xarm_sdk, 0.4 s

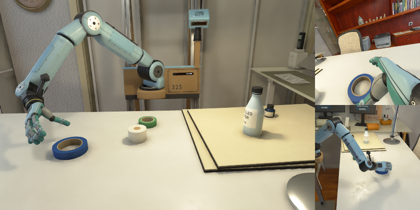R 822 -351 75, 20 79 -58, 98 -13 17, 96, tips 15 -24 116, 21 118 117, 4 119 118, -13 119 114, -28 115 94. Camera 1497 8 401, -94 -3 -34, -2 100 -3
arm.set_servo_cartesian([822.2, -350.9, 75.4, 163.4, -52.9, 96.0])
arm.set_gripper_position(850)
arm.move_thumb(15.0, -23.8, 115.9)
arm.move_index(21.0, 117.8, 116.9)
arm.move_middle(3.9, 118.5, 118.4)
arm.move_ring(-12.6, 119.0, 114.2)
arm.move_little(-28.0, 115.2, 94.1)

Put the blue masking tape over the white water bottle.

arm.set_servo_cartesian([827.3, -314.5, 43.5, 163.4, -53.0, 96.0])
arm.move_thumb(14.9, -24.0, 115.7)
arm.move_index(21.0, 117.6, 116.4)
arm.move_middle(4.4, 118.5, 118.2)
arm.move_ring(-12.6, 119.4, 114.2)
arm.move_little(-28.3, 116.1, 93.7)
